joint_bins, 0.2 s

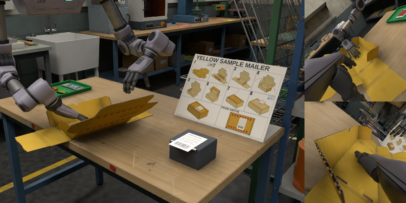R joints -8 3 88 -143 81 84, 316 -97 795, 1 -6 -100, 0 100 -6, 30, tips 56 104 74, 30 143 97, 5 155 100, -20 144 98, -44 122 85. L joints 2 25 98 -119 98 94, 364 216 941, 2 3 -100, 9 100 3, 96, tips 15 9 124, 26 -102 125, 5 -105 125, -16 -104 122, -39 -100 104. Torso joints 567. Base. Camera 1436 -554 1342, -74 59 -33, 62 78 0

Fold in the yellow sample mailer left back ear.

128 128 128 128 128 128 41 128 128 128 128 128 128 128 127 129 128 129 126 128 128 128 128 127 105 155 105 118 243 128 123 129 128 132 128 128 132 128 128 133 128 128 130 129 128 128 128 128
